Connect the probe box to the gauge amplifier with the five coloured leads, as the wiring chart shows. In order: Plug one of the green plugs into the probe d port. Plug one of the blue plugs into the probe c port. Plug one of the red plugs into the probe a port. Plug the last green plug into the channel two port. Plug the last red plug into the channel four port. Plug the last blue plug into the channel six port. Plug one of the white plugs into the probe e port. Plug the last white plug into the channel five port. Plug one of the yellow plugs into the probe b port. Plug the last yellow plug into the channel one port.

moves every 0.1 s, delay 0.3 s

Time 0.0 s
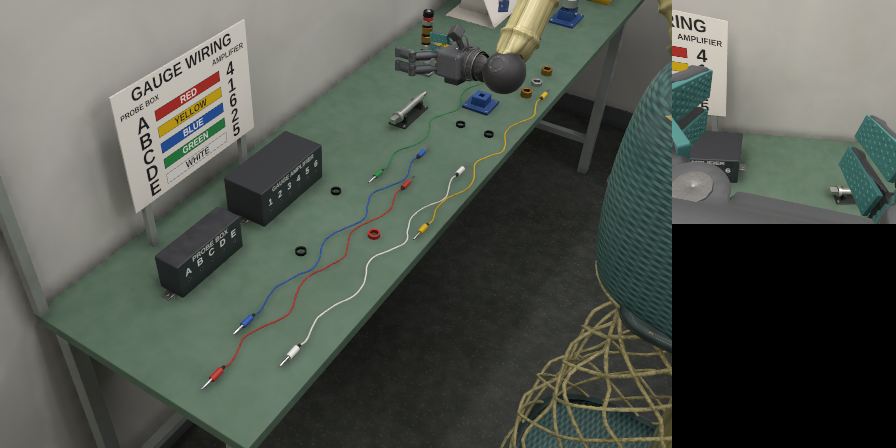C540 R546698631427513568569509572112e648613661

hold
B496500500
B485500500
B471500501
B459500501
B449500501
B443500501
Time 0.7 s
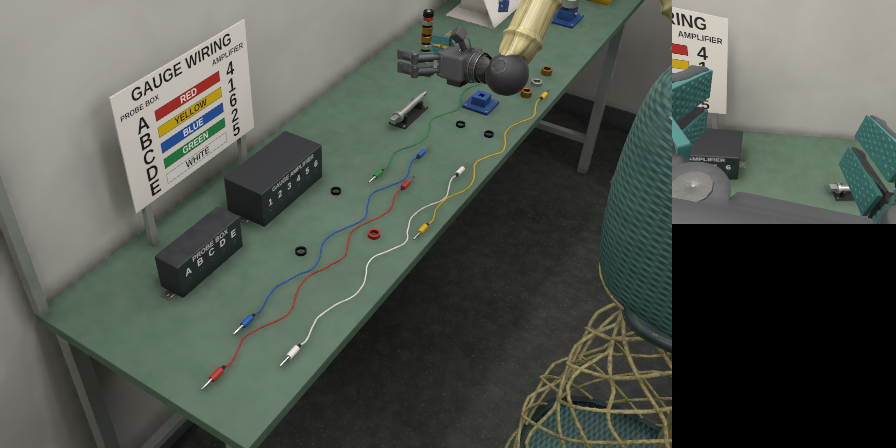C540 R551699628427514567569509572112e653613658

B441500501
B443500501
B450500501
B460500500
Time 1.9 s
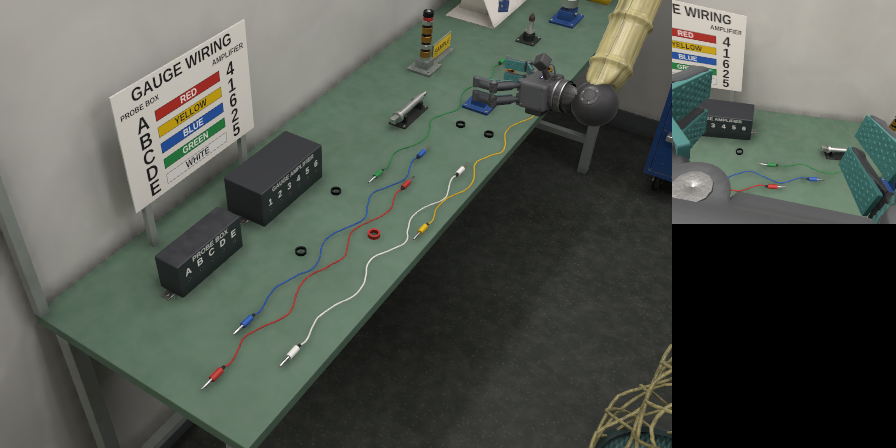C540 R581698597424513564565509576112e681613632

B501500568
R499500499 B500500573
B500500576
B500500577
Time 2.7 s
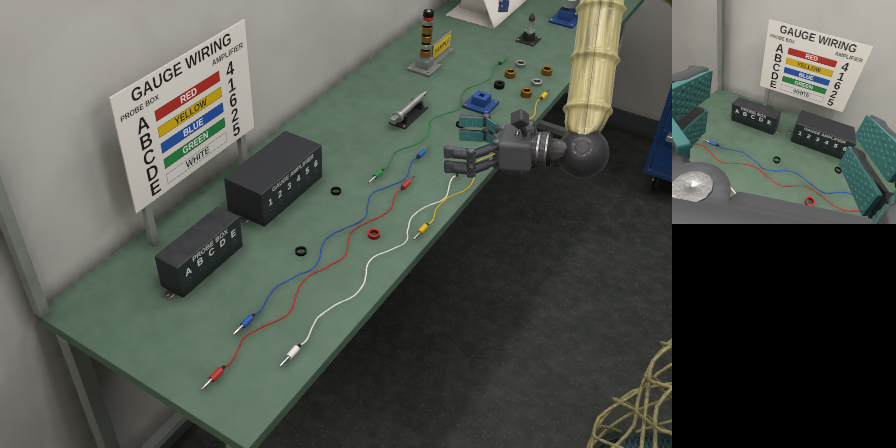C540 R554698532405513529530509595112e632613604

B500500553
R501500501 B500500542
R500500502 B500500530
B500500518
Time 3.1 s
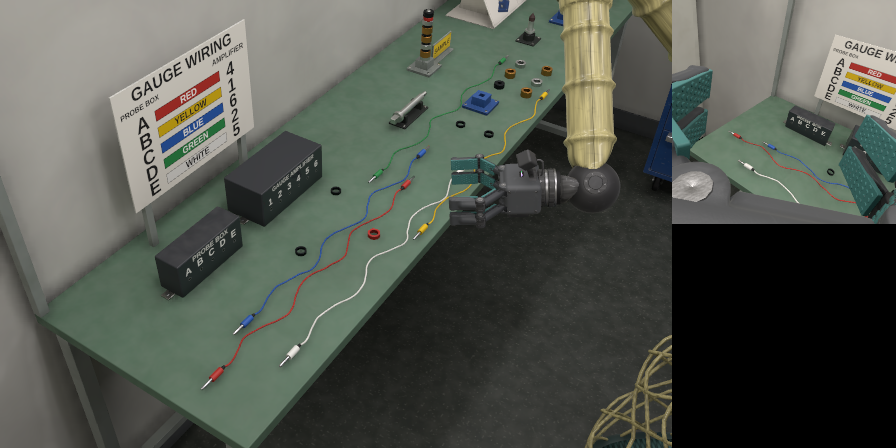C540 R551698500401513511512509599112e614613585

B502500506
R501500502 B509500494
R500500501 B521499484
B533499474
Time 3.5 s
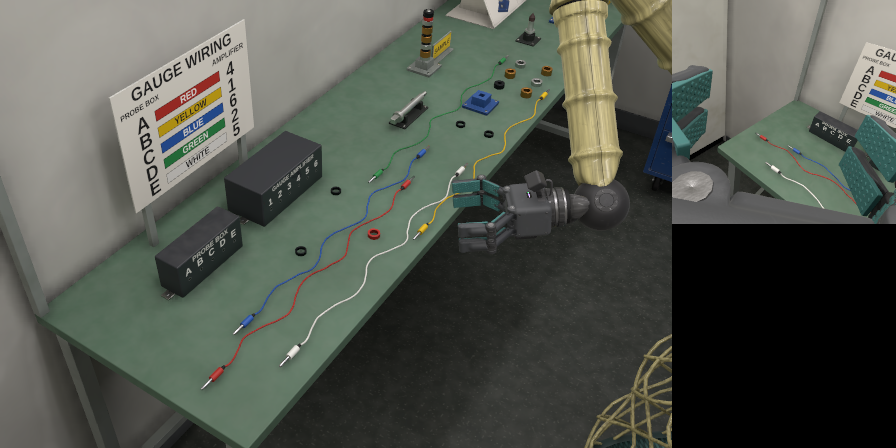C540 R551698490401513505506509599112e609613579

R496502501 B544499467
B552498461
R499500501 B557497456
B559497455
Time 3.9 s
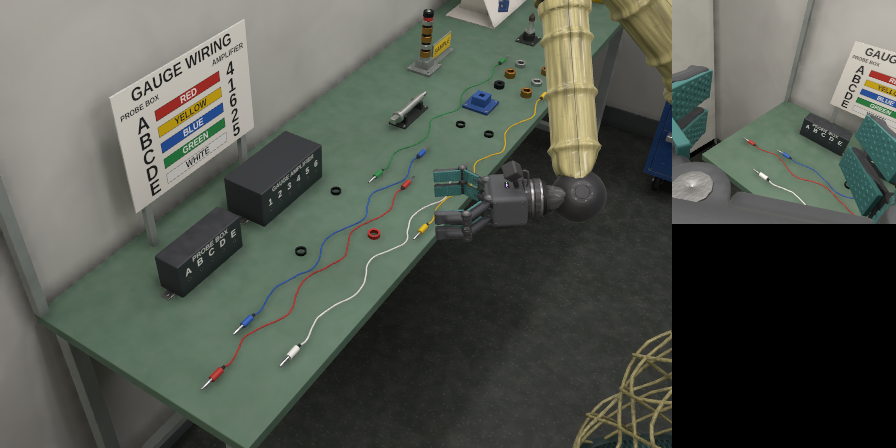C540 R538698502402513511513509599112e602613586

B558498458
B554498461
B547498465
B536499473
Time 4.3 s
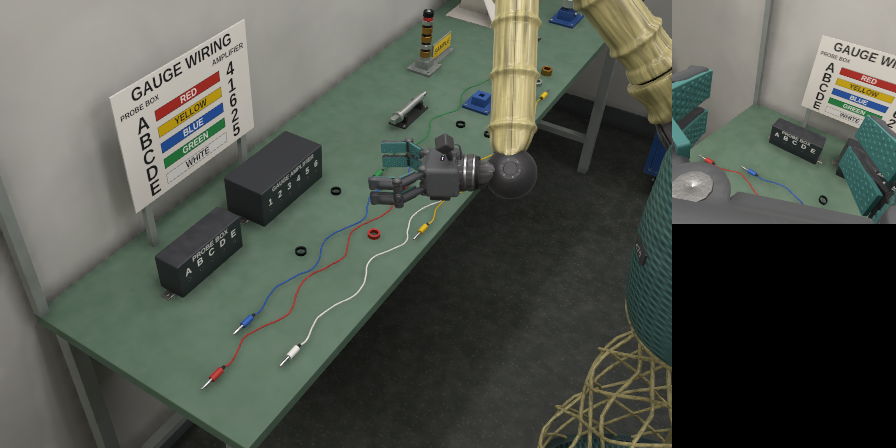C540 R515698526404513524525509596112e590613601

B524499483
R503499497 B511500492
hold
hold
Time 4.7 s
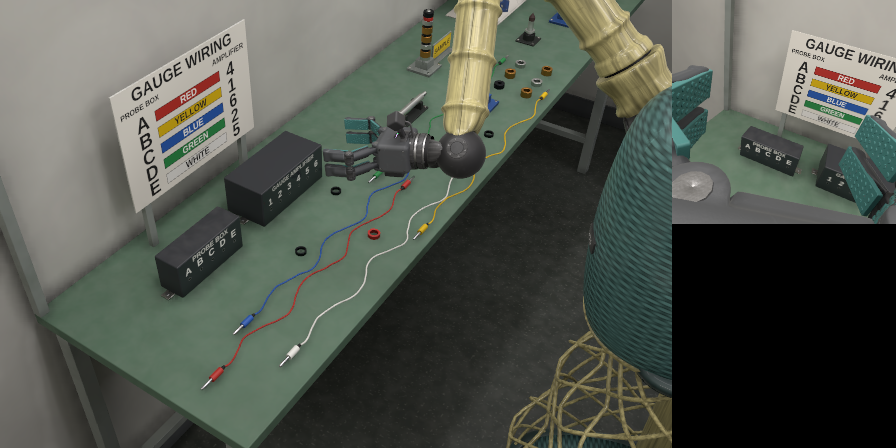C540 R501699543406513532534509594112e583613611

hold
hold
R499500500
hold
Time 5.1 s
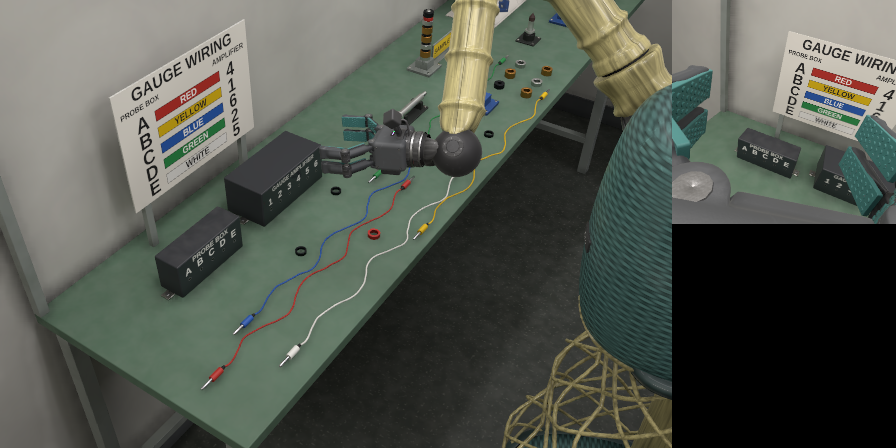C540 R501698543406513532534509594112e582613611

hold
hold
hold
hold
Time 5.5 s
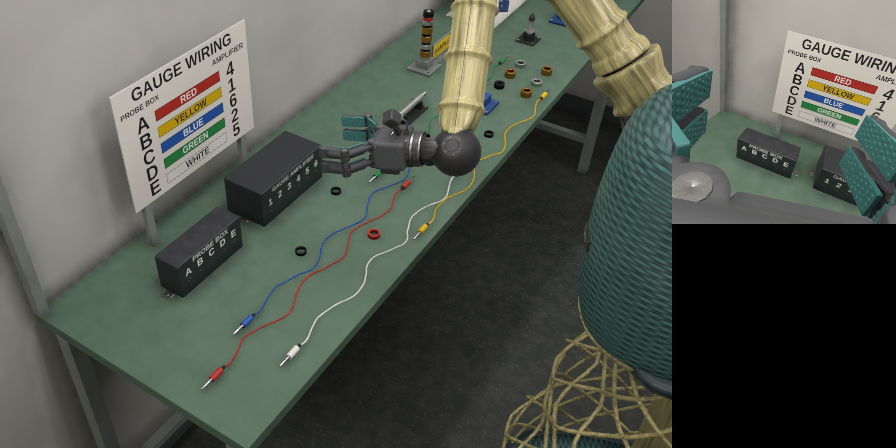C540 R501698543406513533534509594112e582613611

hold
R499499499502499500500
R496499499504497500500
R494498499505495500500
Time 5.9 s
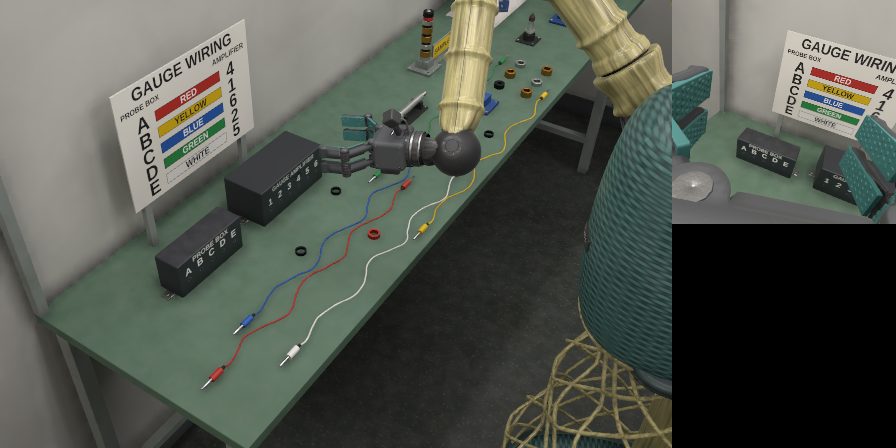C540 R501698543406513533534509594112e582613611

R493498499507493499500
R491497498509492499500
R490496498512490500500e507497506
R489496497514489500500e508497508
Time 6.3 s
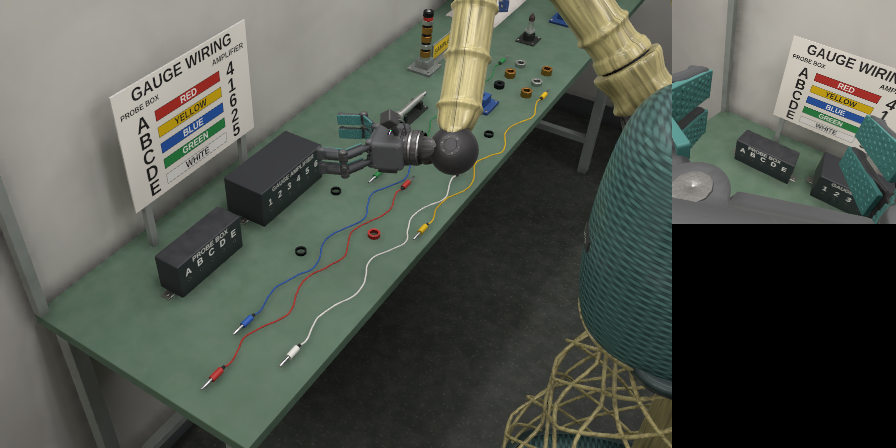C540 R499698542404511527527501596112e584611612

R489497498516488500500e510496507
R490497498519486500500e512495507
R491497497522485500500e514494509
R493498498525484500500e515494509
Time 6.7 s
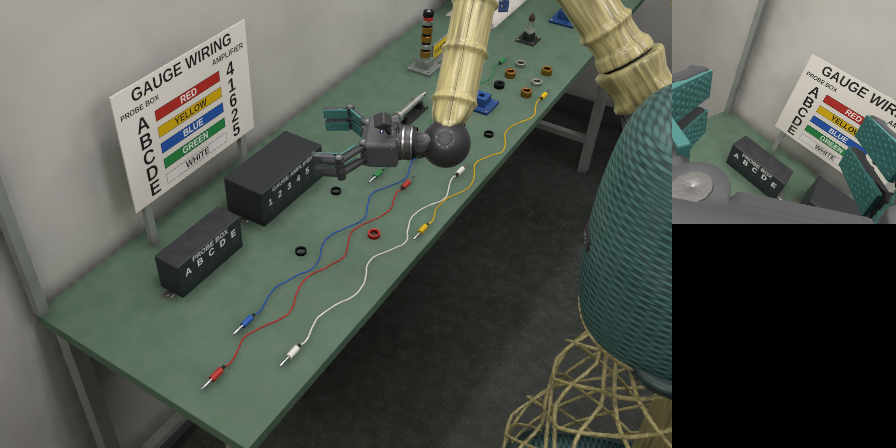C540 R494696542401508514512481597112e587610614

R494501500527483501500e516494509
R496503501529482502500e517493510
R499506503532481502500e518494510
R503509505535481502500e519493511
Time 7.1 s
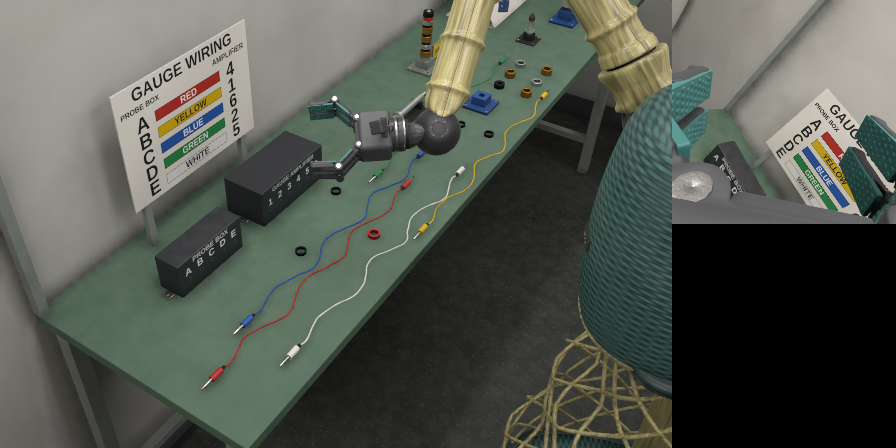C540 R490696541400506493491446584112e593607617

R506513509537481503500e519494511
R509517513538481503500e520494511
R511521517539480503500e521495511
R514524522540480503500e522495511
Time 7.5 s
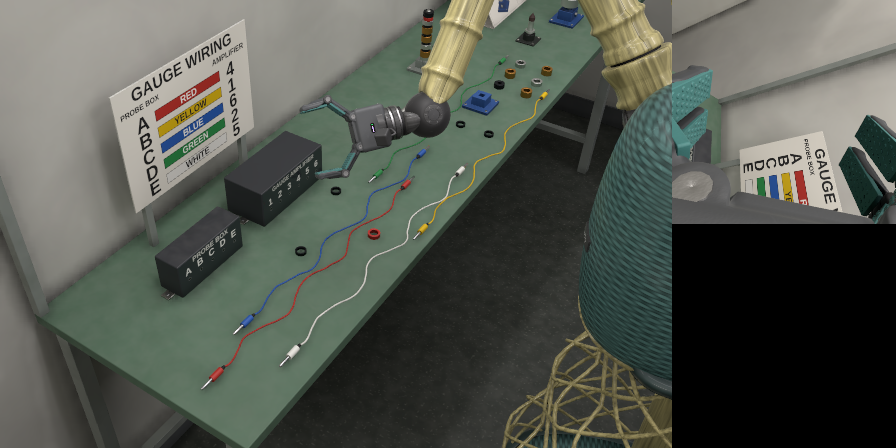C540 R491700543405513470475412541112e601604620

R516527528540479503500e522495511
R518528533541479503500e522495510
R521531539542479503500e522495509
R523532545541479502500e522496509
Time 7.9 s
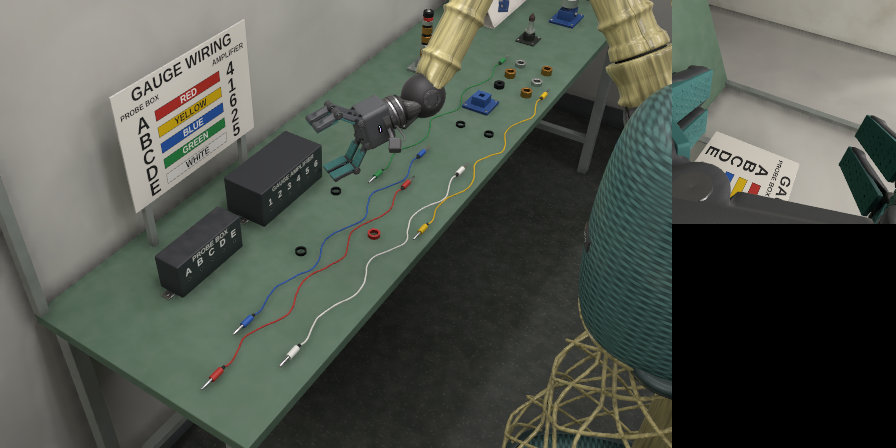C540 R497710552416531456477405476112e610602625

R524531550540479500500e522496509
R525531555540479499500e521496508
R526529558539479499500e521497507
R526526560537480498500e520497506
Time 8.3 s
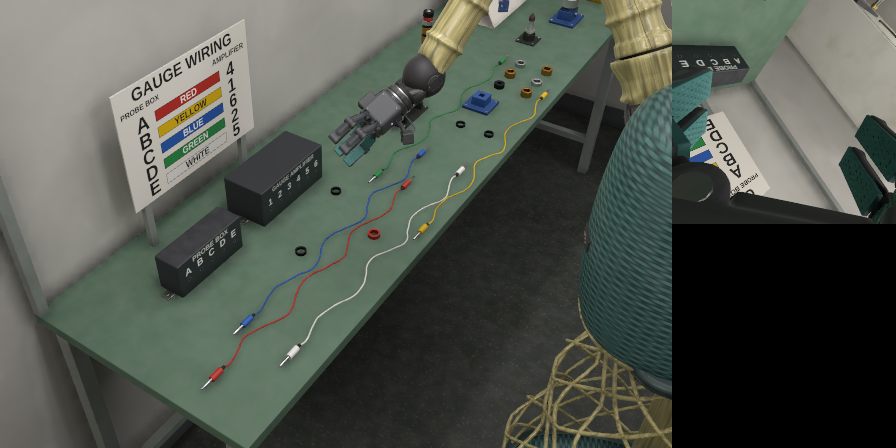C540 R507724571429556458498438421112e619600629

R526522561536481497500e519497505
R526519561534482495500e517497505
R526516560532483494500e515497504
R525512559530484494500e514497502
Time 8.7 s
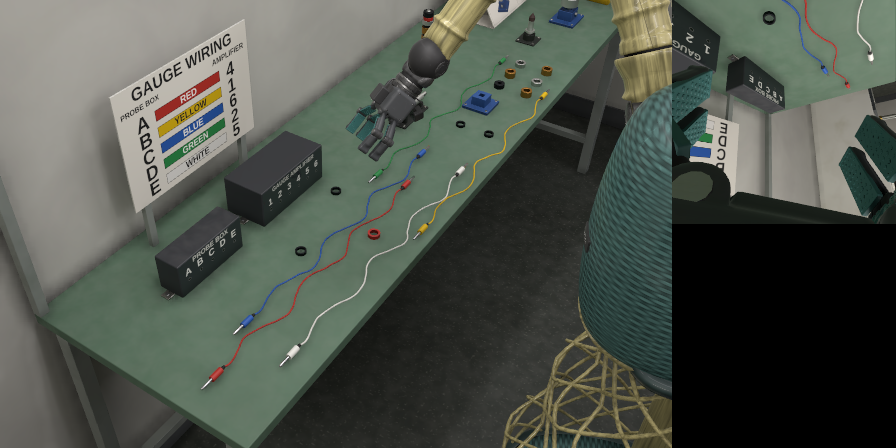C540 R519736598441577475526489404112e628600633

R523509555528485494500e512497500
R522506551525486493500e511497500
R520504547522488493500e509497500
R518502541520490493500e507498500
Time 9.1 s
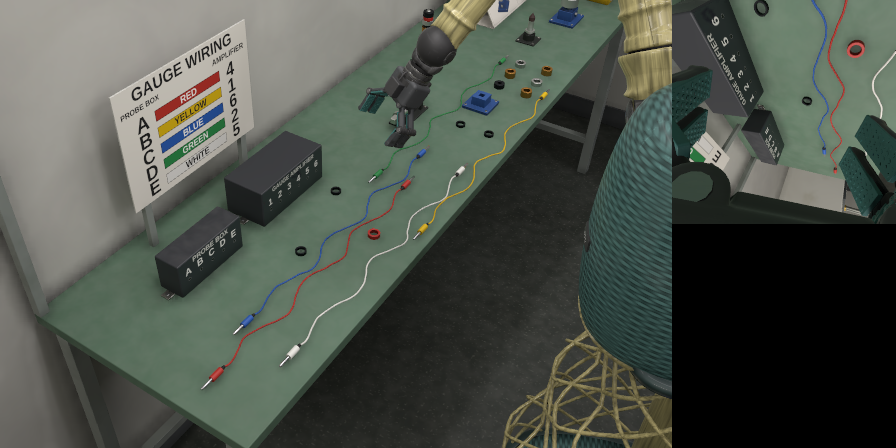C540 R531742623451587498551527418112e636600636

R516500536517492494500e506498499
R513499529514494495500e505499499
R511499523511495495500e504499500
R508499517509496496500e502500499
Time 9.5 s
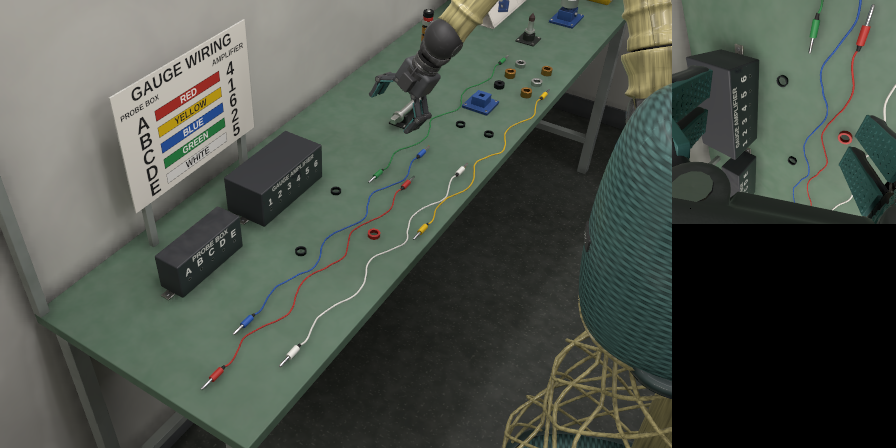C540 R539743642458589517567543439112e641600638

R505499511506498498500e501499499
R502499505503499499500e500499499
hold
hold
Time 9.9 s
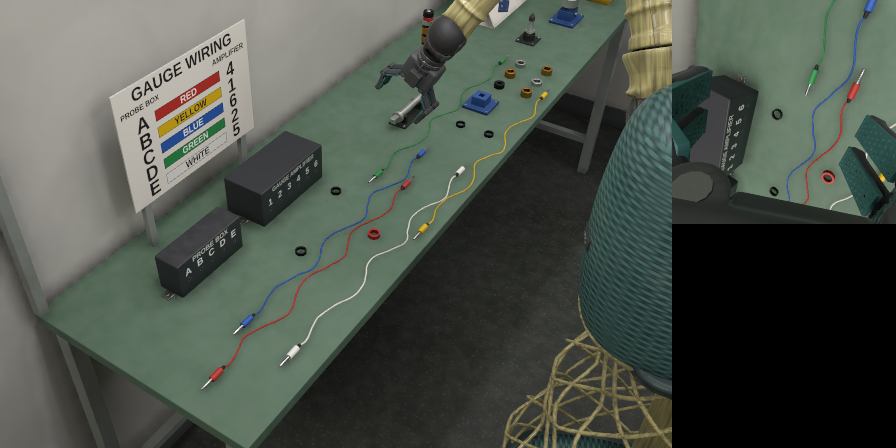C540 R543743650462589526573546449112e643600638

hold
R500500499
R500501499
R500505499e500506500
R500512499e501513500
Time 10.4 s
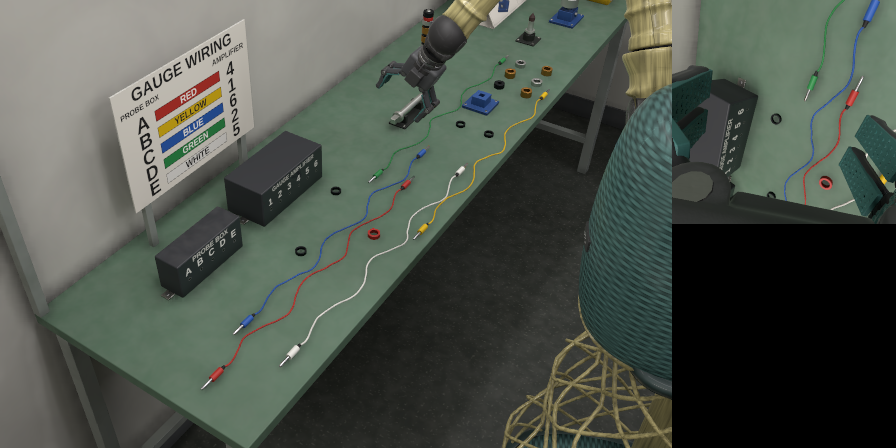C540 R543743651462589527573546450112e642599638

R500519499e500519500
R500525500e498523502
R500526500e497524503
R500523499e499522502
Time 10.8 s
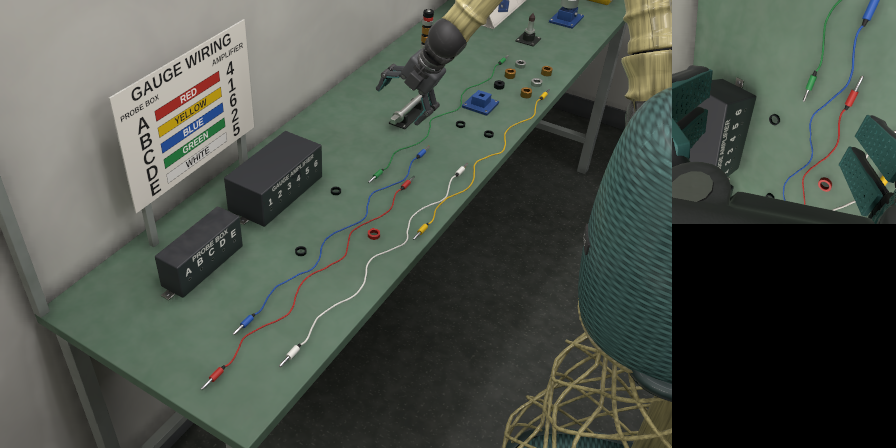C540 R543747651462589527573546450112e642604638

R500519499e500520500
R500518499e501520499
R500520499e501521500
R500521500e500521500
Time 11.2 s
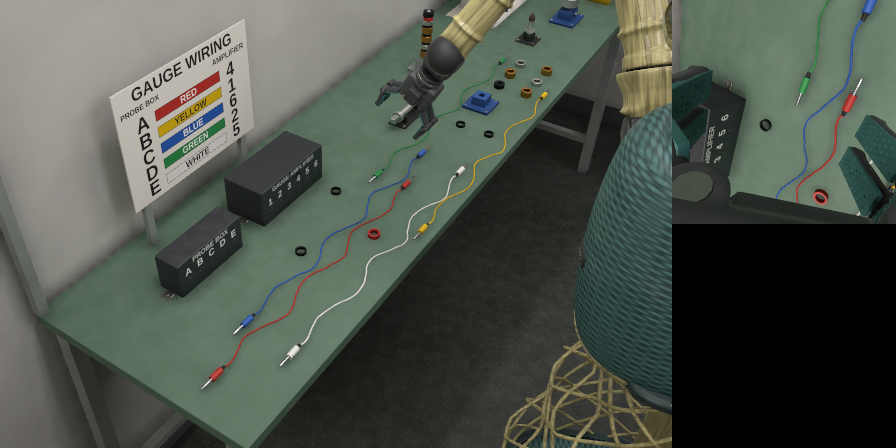C540 R543758651462589526573546450112e641614639

R500521500e500520500
R500520499e500520499
R500517499e502519498
R500511500e504515496
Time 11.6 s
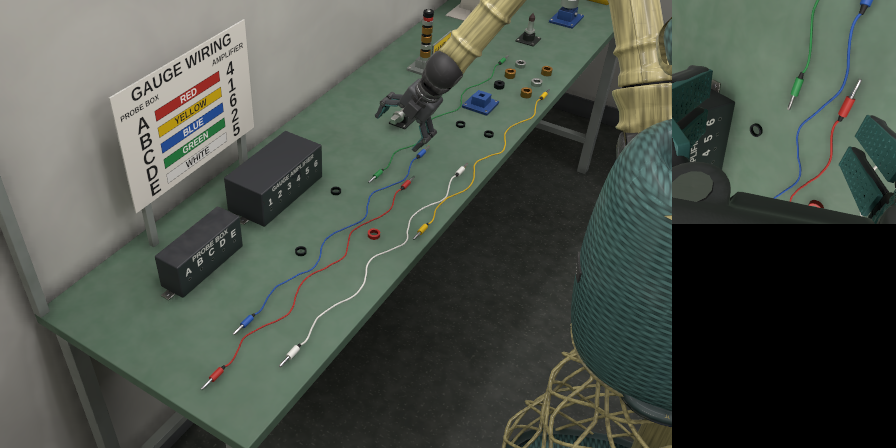C540 R543766651462589527573546450112e641623639

R501505500
hold
hold
hold
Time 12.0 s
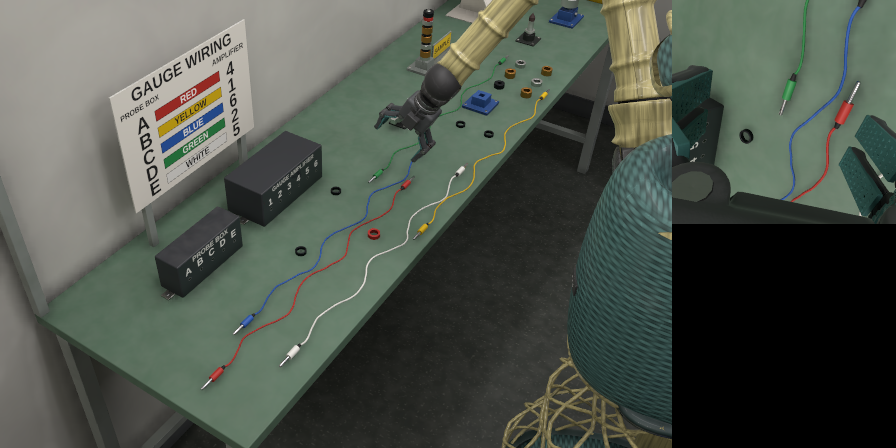C540 R543773651462589527573546450112e643630638

hold
R495509503497500495460e484503498
R490519507493501489460e476514511
R484529510490501485460e480536538
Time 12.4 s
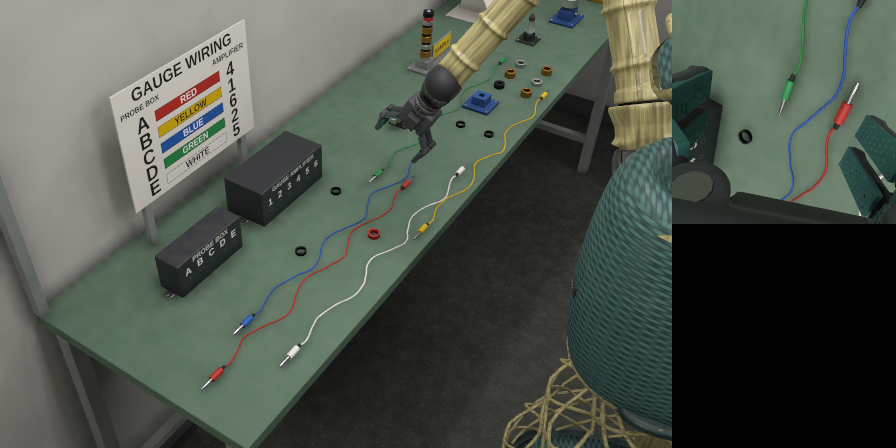C540 R543773651462589527573546450112e642629638

R483535513487501483460
R485536514486501481460
R486532511486501481470
R489526505491500488500
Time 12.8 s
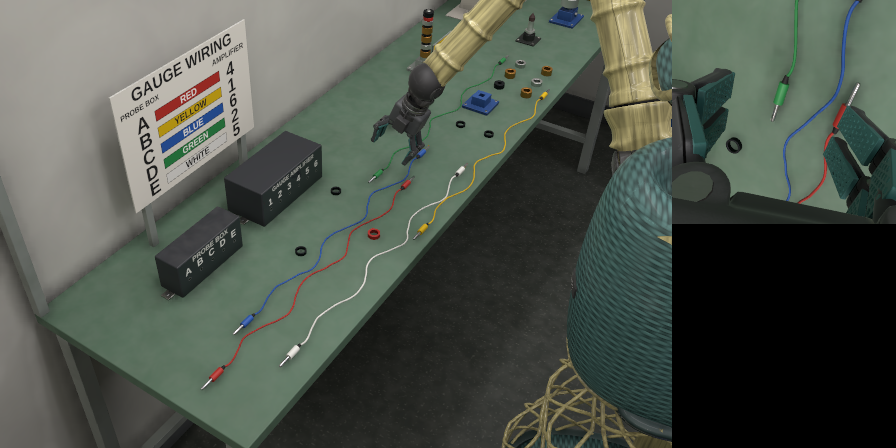C540 R538782654478596517579527445062e634643651

R494521501497500496500
R498515499
R499512499e495509504
R500508500500500500500
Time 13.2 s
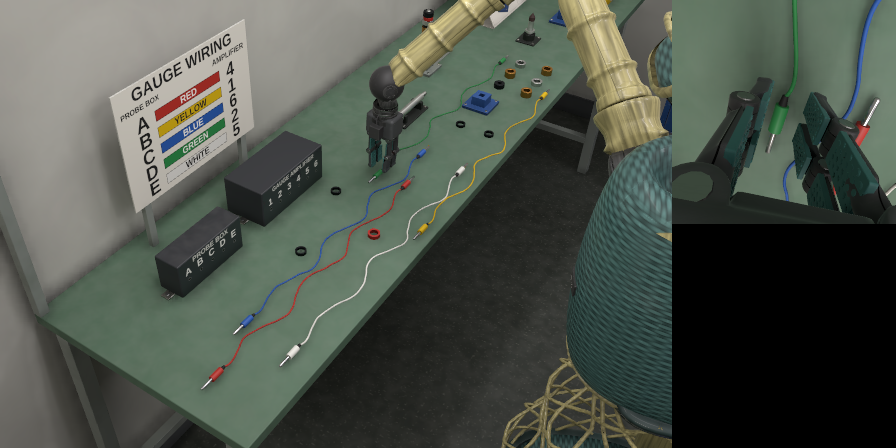C540 R533796659500600500581500442030e624660662

hold
hold
hold
R502500500
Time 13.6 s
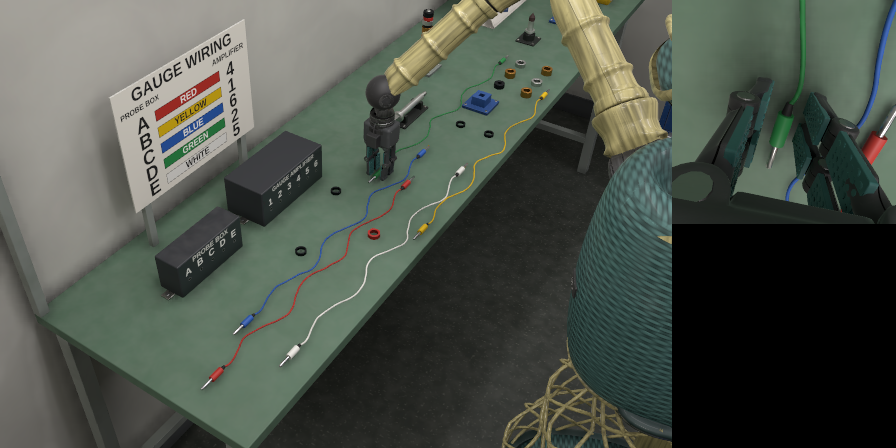C540 R533800659500600500581500442030e623662663

R503500501500500500470
hold
hold
hold
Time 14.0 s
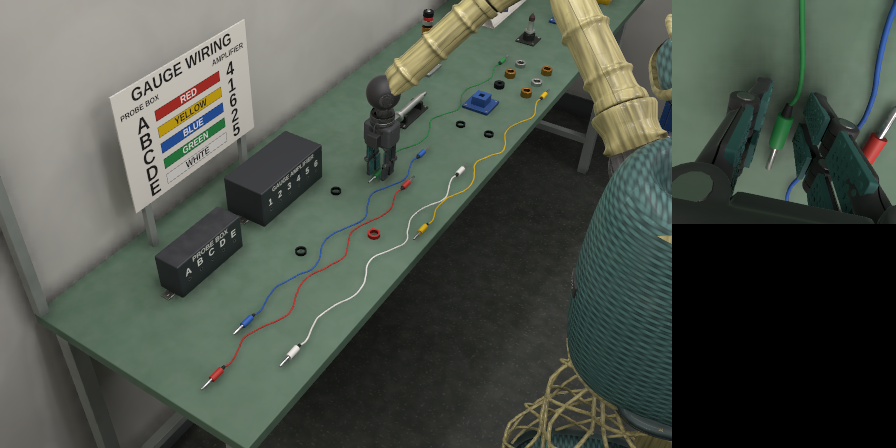C540 R533800659500600500581500442030e623662663

R500498499
R500488499
R500476498
R496465493
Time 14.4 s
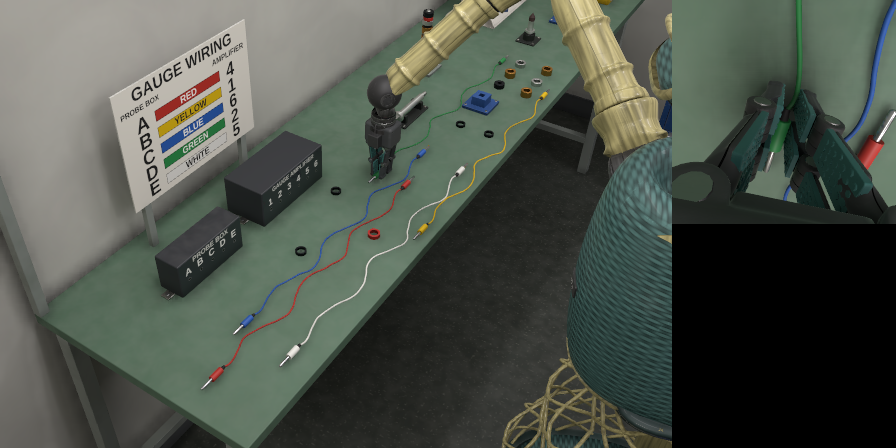C540 R534800659500600500581500442012e623662663

R491462486500501501500
R482465476500506504500e503482487
R476472467499511509500
R471476460499513511500
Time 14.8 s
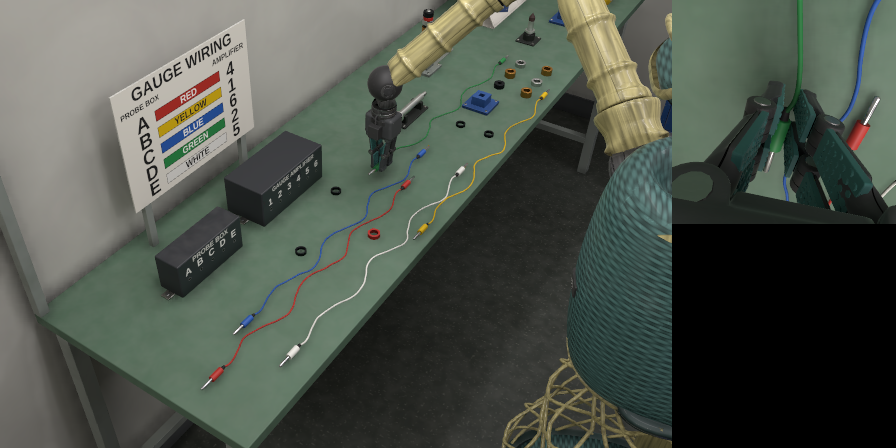C540 R533789657499600500581500442012e628656660

R468476455499514511500
R467477452498514511500e482475467
R467477452498513512500e482475464
R467477454499513512500e480473457
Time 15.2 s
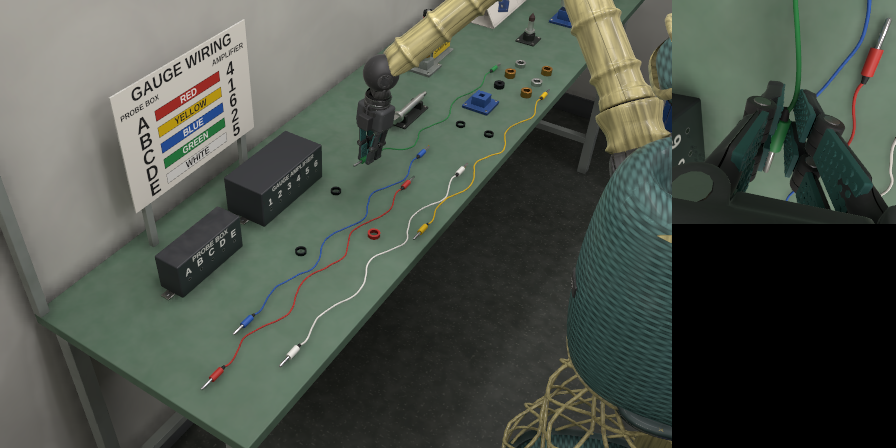C540 R521777643487599500570510429012e623645649

R466478454499513512500e478472449
R466480453498513512500e475472440
R466482454498514512500e475475437
R465485455498515512500e475484444
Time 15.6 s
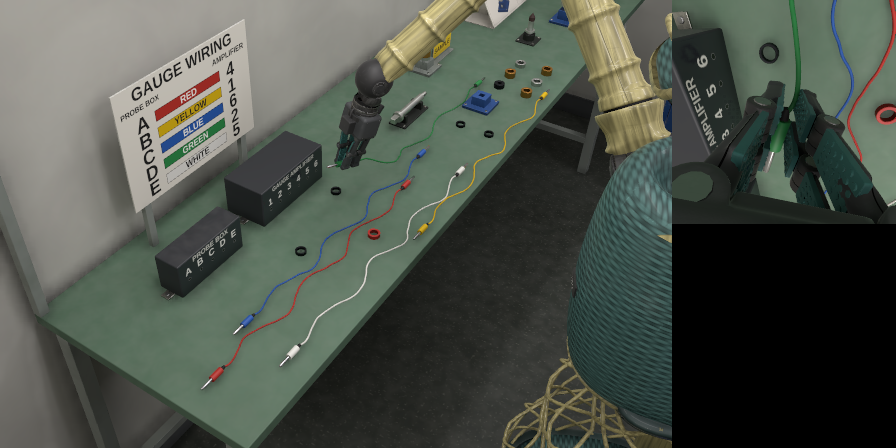C540 R507767623471596503552519417012e614634631

R463488455497517511500e474491450
R461491455494519508500e471496451
R461494455491521505500e470500451
R461497457489522504500e469504452
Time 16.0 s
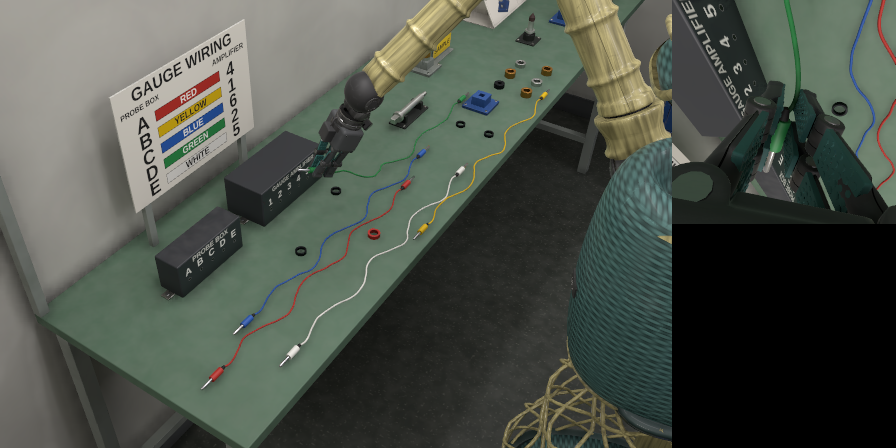C540 R491760603457590509529523407012e602626606

R462499459489522504500e470507453
R463502461489522504500e471510455
R463504462489523504500e472514455
R463505462489523504500e472516456
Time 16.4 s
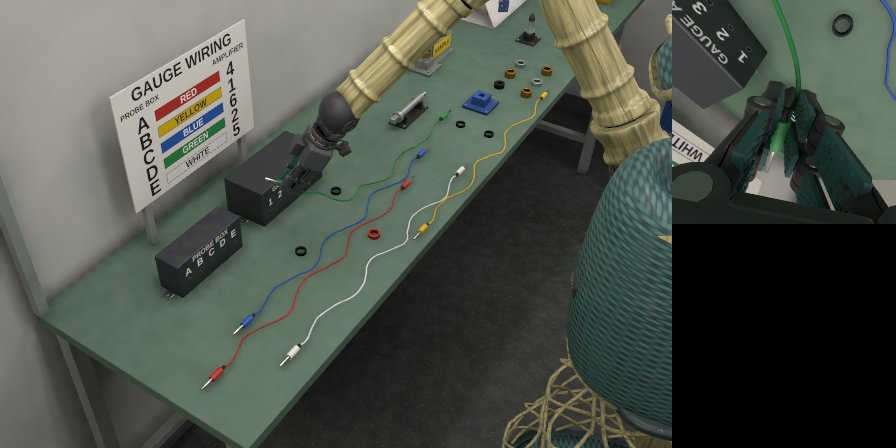C540 R474758585454588512496511401012e589628586

R464505463490521504500e474517459
R469504468491518504500e479516465
R476504476493515503500e484514473
R486501487496508502500
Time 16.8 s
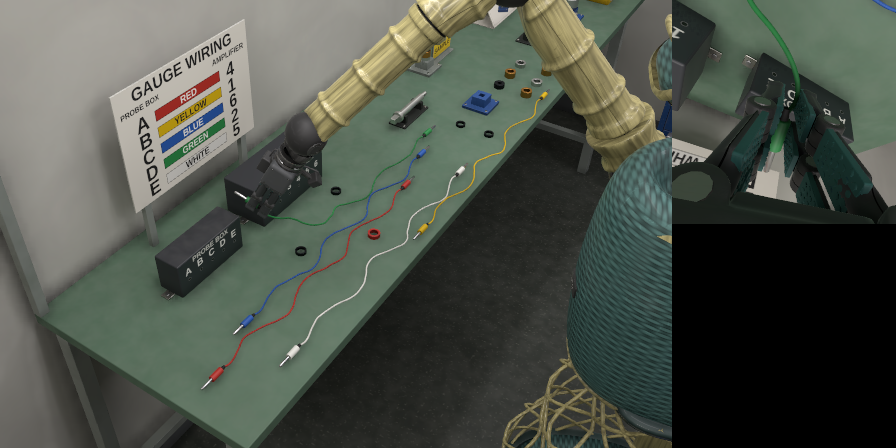C540 R458760569453587513462494408012e576634568

R495499496
hold
R501500500500500500500
hold
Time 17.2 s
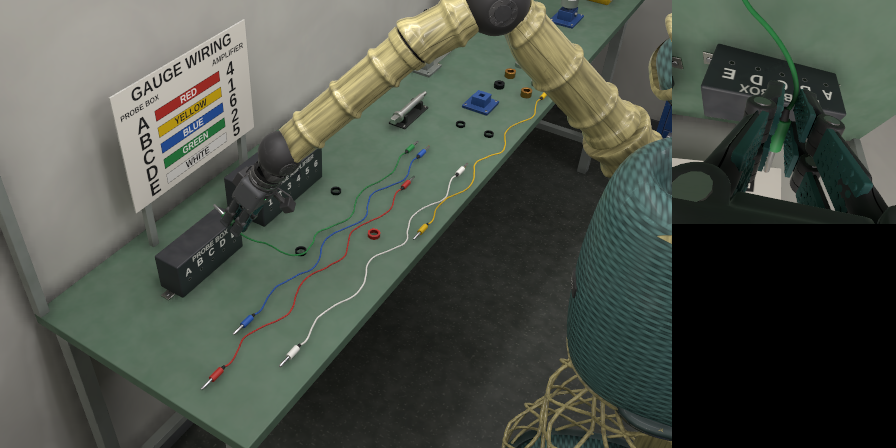C540 R448761560453587515447485416012e572638560

R500501500
R503508501498500496500
R507519502496500490500
R509531504495499484500
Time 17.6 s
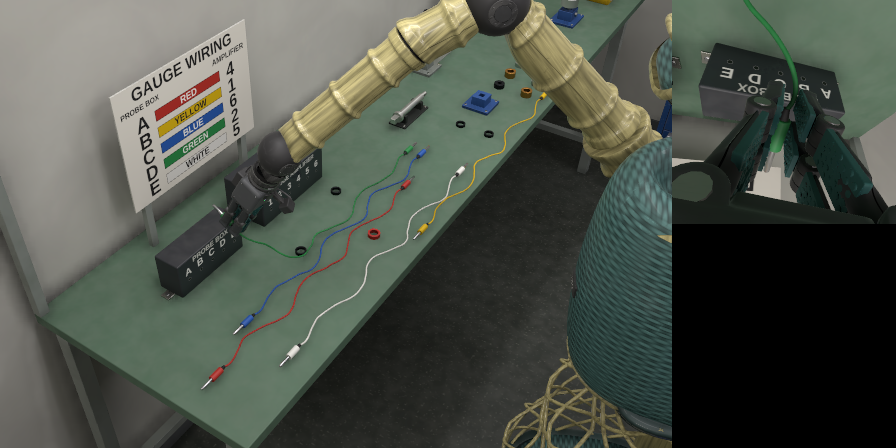C540 R449761560453587514447485416012e572638560

R510537504494499481500
R510537504493499479500
R509534503493499480500
R505531504495500484500e478537526
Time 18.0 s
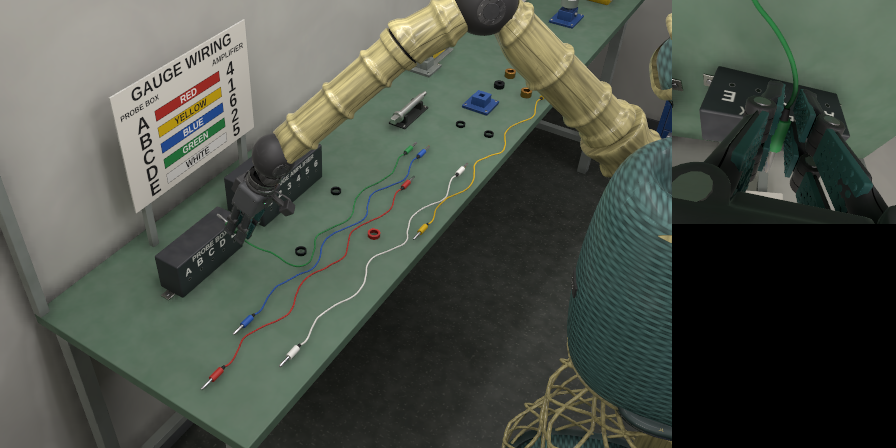C540 R452771561469594509445490417012e564647575

R500529505497500490500
R497523505499500493500
R496517503500500495500
R497509501
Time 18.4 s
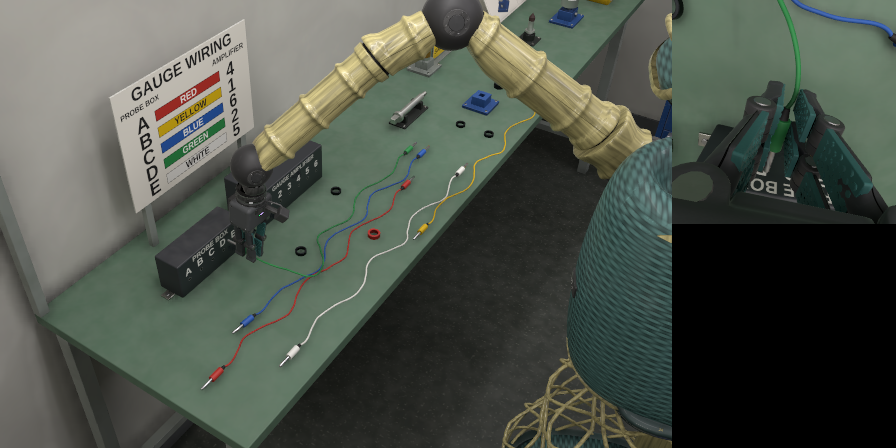C540 R455785563494600500444497417012e555663586

hold
R500499500
hold
hold
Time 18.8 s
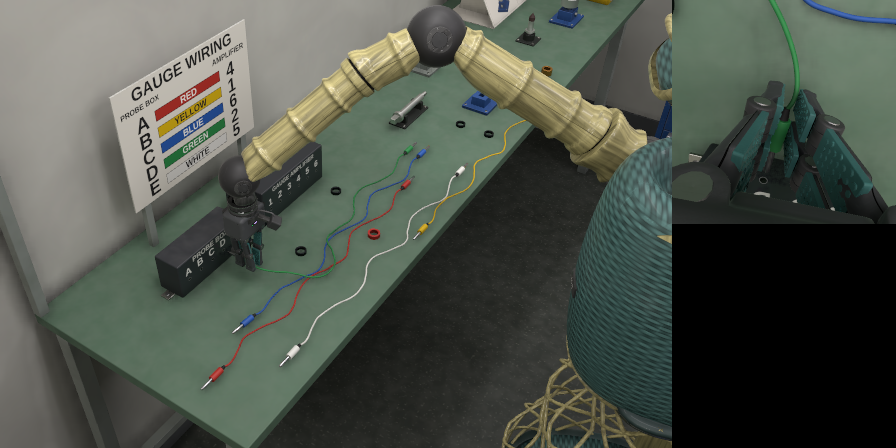C540 R453792564500600500444500417012e551668586

hold
R499499500
R497498501
R496498502
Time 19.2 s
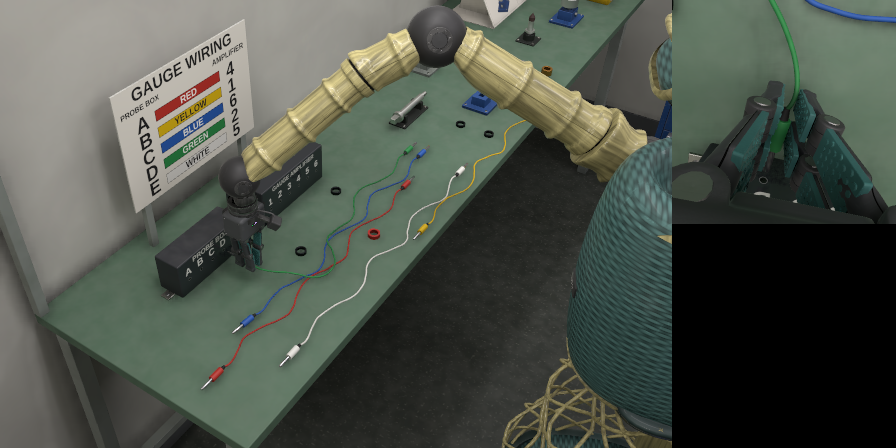C540 R453792564500600500444500417012e551668586

R496499503
R496500503
R495500503
R495500503
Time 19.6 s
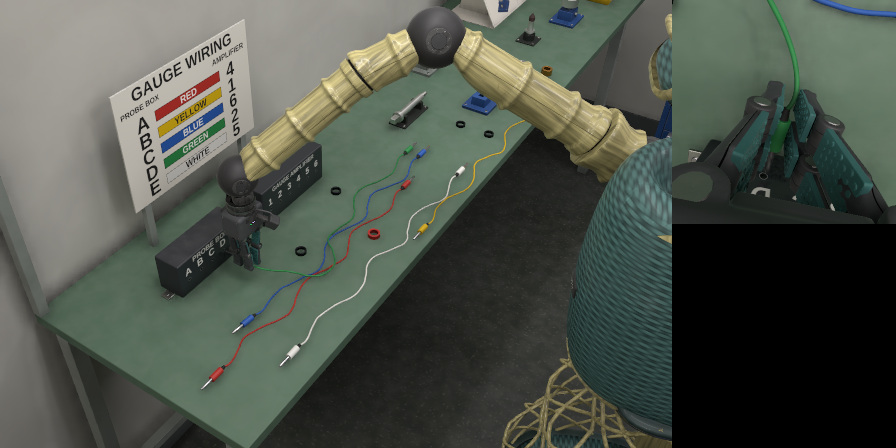C540 R452791565500600500444500417012e551669586

R496500503
R495500503
R495499503
R495499503
